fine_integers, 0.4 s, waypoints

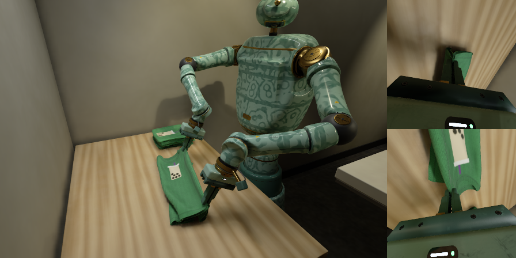R 481 -33 70, 39 -7 -92, 90 -17 40, 4. L 556 316 71, 43 -9 -90, 88 -16 44, 4. Base. Camera 824 774 560, -40 -82 -40, -90 43 0
48068,-3325,7016,21594,17951,3790,391,55572,31564,7077,21162,17650,4009,379,0,0,0

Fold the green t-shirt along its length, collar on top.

43850,-2403,4216,21784,17401,3812,0,51895,32225,4477,21235,16988,4191,534,0,-1,-1
